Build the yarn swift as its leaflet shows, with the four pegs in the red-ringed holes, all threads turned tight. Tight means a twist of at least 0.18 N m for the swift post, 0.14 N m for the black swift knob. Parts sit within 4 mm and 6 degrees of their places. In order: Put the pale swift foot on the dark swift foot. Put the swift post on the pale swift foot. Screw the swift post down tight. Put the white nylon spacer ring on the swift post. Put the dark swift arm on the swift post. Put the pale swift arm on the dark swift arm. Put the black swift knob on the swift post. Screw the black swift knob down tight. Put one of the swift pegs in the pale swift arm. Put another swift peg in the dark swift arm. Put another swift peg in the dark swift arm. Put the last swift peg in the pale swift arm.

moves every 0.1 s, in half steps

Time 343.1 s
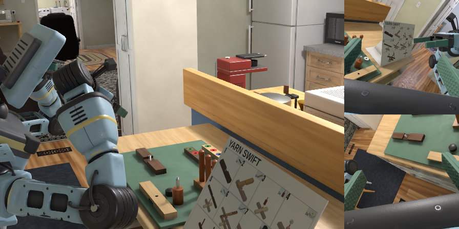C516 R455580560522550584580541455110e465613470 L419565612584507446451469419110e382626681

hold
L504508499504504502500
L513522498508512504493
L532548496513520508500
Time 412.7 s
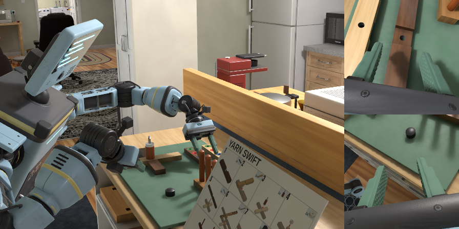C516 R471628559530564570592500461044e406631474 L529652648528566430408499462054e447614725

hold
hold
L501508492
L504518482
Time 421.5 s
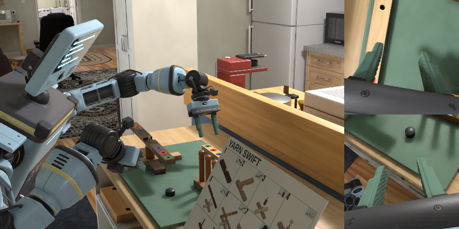C516 R471628559530565570592500460044e406631474 L533640659517587453407499464053e453601714

L568548474512498503500
L558546474511498502500
L543544481510498503500
L528530487508498501500
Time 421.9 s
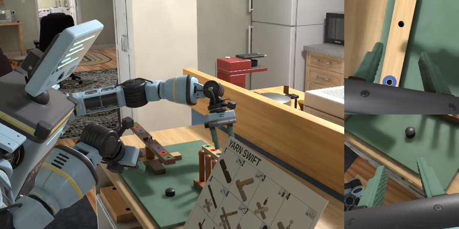C516 R471628559530565570592500460044e406630473 L546650654515590460407498463053e462606691

L514516495
hold
hold
hold
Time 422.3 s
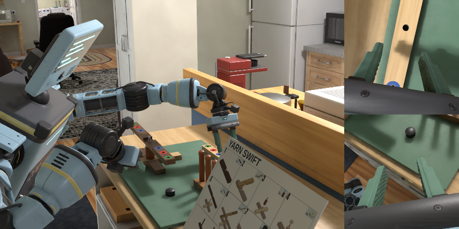C516 R471628559530565570592500460044e406630473 L547652653515591462408499462053e463607687

L502512493
L502524486
L502540486
L503548490
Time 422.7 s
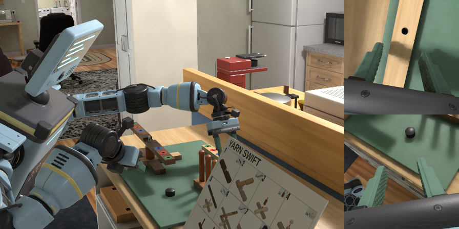C516 R471628559530565570592500460044e406630473 L548657651515591462408499462053e464609685

L501544494
L499528498
L498514501
L500506500
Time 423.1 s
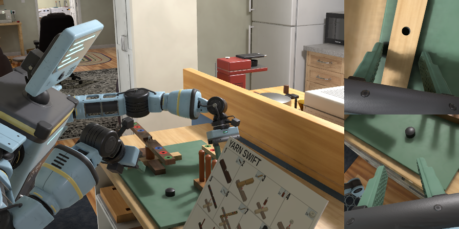C516 R471628559530565570592500460044e406630473 L548664650515591462408499462053e464613686

hold
L500500500500500500460
L500498500500500500460
L500498500500500500460
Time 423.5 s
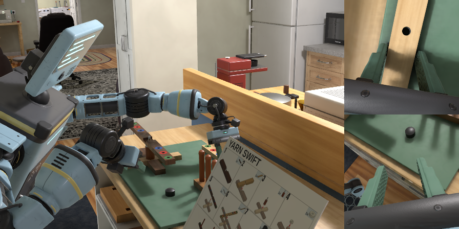C516 R471628559530565570592500460044e406630473 L548664650515591462408499462036e464613686

L500500500500502500464
L500500500
hold
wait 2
L500486500500498500500
